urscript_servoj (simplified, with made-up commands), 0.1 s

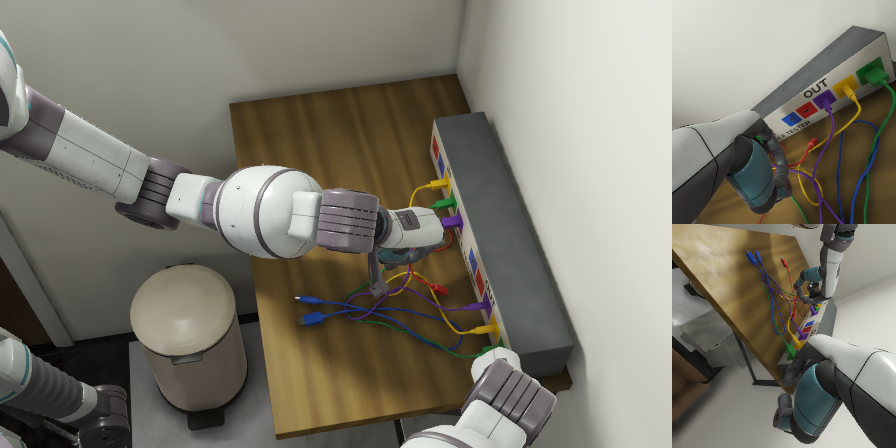R joints 90 53 -90 96 86 -45 -60, 753 -225 93, 44 -18 -88, 1 98 -19, 5, tips 24 40 133, 26 77 135, 9 54 93. L joints 40 12 -35 110 -14 -105 41, 664 87 56, -1 21 -98, -96 -29 -5, 0, tips 24 -48 134, 28 -65 136, 9 -56 78. Torso joints 534. Base. Camera 418 -640 1205, 10 58 -81, 98 -18 -1
right: servoj([1.5696, 0.9282, -1.5674, 1.6795, 1.5049, -0.7846, -1.0424])
right: rq_move(245)
right: set_thumb([0.024, 0.040, 0.133])
right: set_index([0.026, 0.077, 0.135])
right: set_middle([0.009, 0.054, 0.093])
left: servoj([0.6913, 0.2150, -0.6193, 1.9138, -0.2391, -1.8284, 0.7177])
left: rq_move(255)
left: set_thumb([0.024, -0.048, 0.134])
left: set_index([0.028, -0.065, 0.136])
left: set_middle([0.009, -0.056, 0.078])
set_torso([0.534])
set_base([0.000, 0.000, 0.0000])

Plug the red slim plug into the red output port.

right: servoj([1.5695, 0.9282, -1.5677, 1.6798, 1.5043, -0.7845, -1.0416])
left: servoj([0.6898, 0.2266, -0.6229, 1.9847, -0.2641, -1.9276, 0.7409])
left: set_thumb([0.025, -0.057, 0.130])
left: set_index([0.029, -0.057, 0.132])
set_base([0.000, 0.000, 0.0001])
